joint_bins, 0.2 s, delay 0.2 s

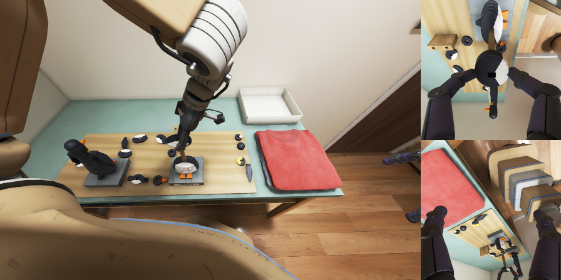R joints 134 54 -116 108 -84 40 -26, 333 -319 1064, -10 26 -96, -97 17 15, 126, tips 0 -74 146, 0 74 147. L joints 137 0 -126 110 -67 44 -154, 309 204 1022, -13 38 -92, -93 -37 -2, 44, tips 0 32 145, 0 -28 145. Torso joints 496. Base. Head 20 52. Camera 92 24 1358, 58 21 -79, 34 -94 0

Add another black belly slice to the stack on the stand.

128 128 128 128 128 128 128 255 128 128 128 128 128 128 123 128 127 129 130 123 131 58 128 128 128 128 128 128 128 128 128 128 128 128
